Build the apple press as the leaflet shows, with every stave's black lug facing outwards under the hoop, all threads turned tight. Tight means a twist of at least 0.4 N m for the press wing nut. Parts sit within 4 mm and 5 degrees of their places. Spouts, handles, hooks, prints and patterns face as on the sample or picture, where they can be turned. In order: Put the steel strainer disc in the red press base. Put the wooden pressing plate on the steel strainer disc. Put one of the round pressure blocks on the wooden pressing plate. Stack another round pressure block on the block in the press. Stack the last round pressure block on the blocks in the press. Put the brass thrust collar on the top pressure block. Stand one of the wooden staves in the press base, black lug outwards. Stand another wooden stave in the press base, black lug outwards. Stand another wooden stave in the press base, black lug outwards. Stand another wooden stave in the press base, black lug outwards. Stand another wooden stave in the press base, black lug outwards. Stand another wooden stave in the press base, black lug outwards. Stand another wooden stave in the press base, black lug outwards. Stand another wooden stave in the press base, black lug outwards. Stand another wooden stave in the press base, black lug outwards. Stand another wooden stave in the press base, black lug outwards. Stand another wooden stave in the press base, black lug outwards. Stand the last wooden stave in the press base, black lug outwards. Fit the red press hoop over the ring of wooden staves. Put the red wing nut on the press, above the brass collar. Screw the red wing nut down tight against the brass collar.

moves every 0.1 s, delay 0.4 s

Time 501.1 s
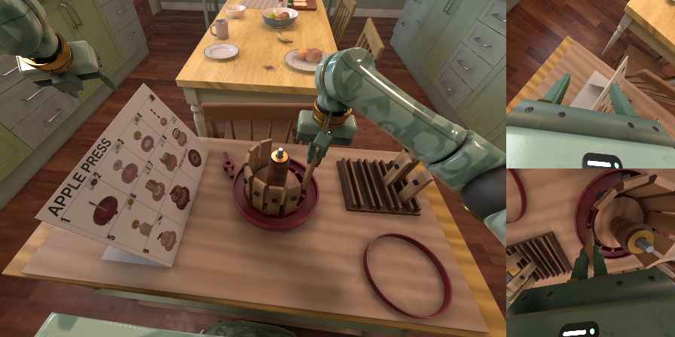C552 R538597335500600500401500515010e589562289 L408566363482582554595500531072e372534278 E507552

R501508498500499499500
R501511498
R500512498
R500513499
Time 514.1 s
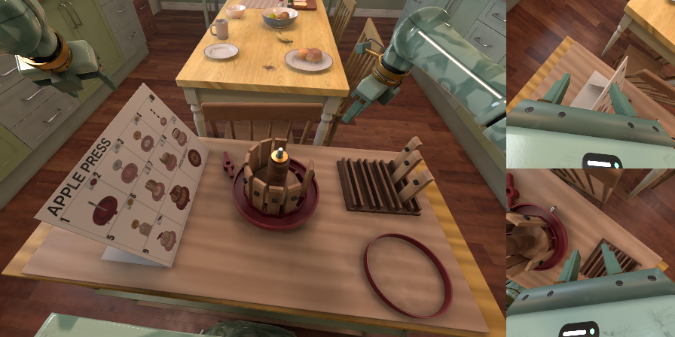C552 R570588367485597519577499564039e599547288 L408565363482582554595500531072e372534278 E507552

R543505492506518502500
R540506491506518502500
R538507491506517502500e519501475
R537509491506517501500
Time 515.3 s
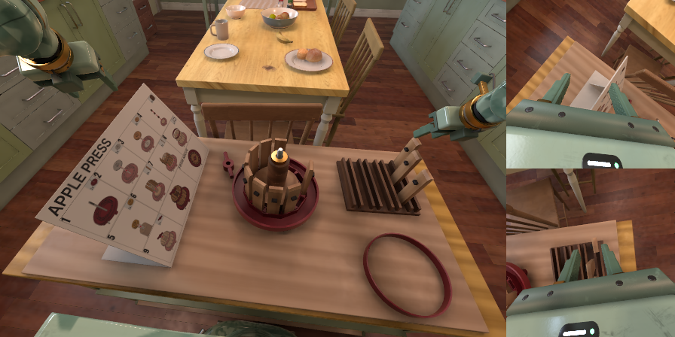C552 R622599359502587550600500496039e625554260 L408566363482582554595500531072e372534278 E507552

hold
hold
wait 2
R499505502
R499511506
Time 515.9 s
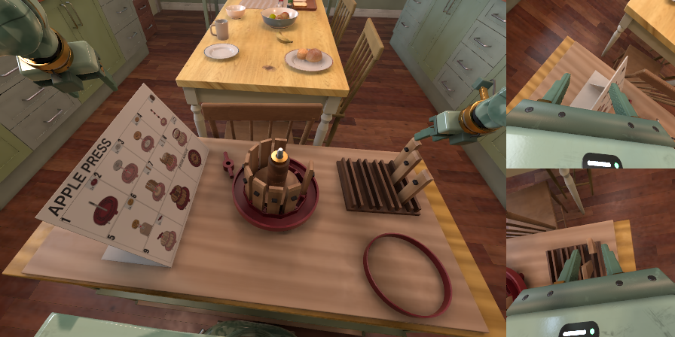C552 R622600359502587550600500496039e625554260 L408566363482582554595500531072e372534278 E507552

R500519511
R500523513500500499500
R500520511
R500513507
R500506503
hold
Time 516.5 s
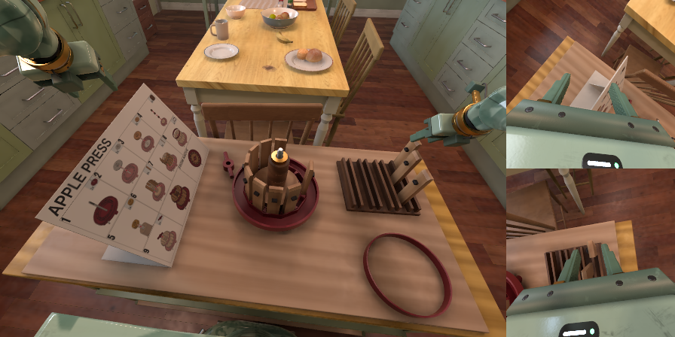C552 R622605362502587550600500496039e623556262 L409566363482582554595500531072e373534278 E507552

hold
R500499500500499500460
hold
hold
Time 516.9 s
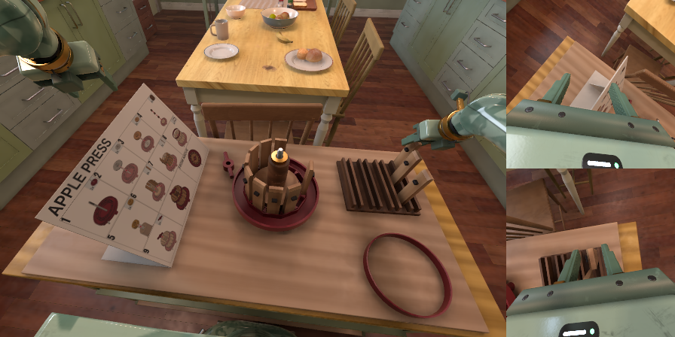C552 R622611366503587550600499496039e619559266 L409566363482582554595500531072e372534278 E507552

hold
hold
hold
hold
hold
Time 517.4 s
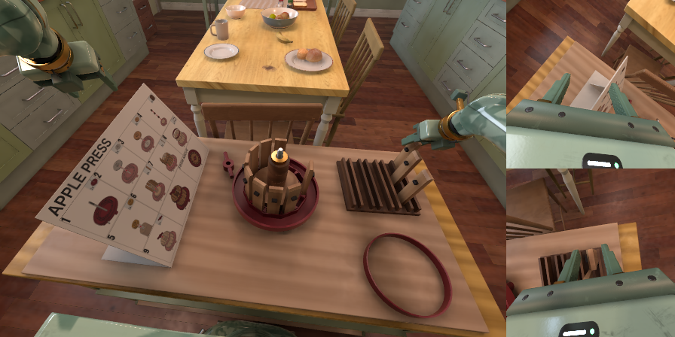C552 R622611366502587550600499497039e619559266 L408566363482582554595500531072e372534278 E507552

hold
R500493500
R500485500
R500471500
R500459499
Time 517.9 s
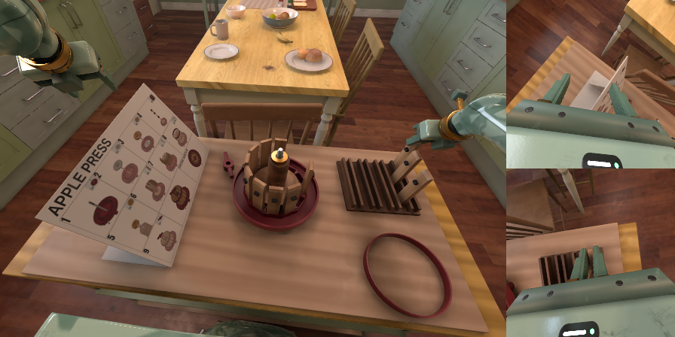C552 R622611366502587550600499496010e619559266 L408566363482582554595500531072e373534278 E507552

R499450499
R497446499500498500500
R491448496500493500500
R484451494500488500500
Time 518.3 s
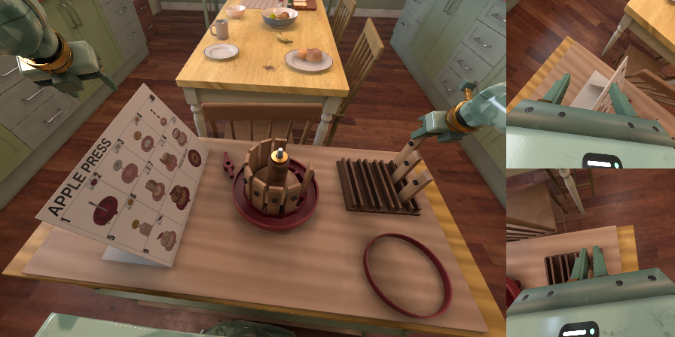C552 R622600366503587550600499496010e621555266 L408566363482582554595500531072e372534278 E507552

R480461492500484500500
R478470491500481500500
R478477491500480500500
R478481491500480500500
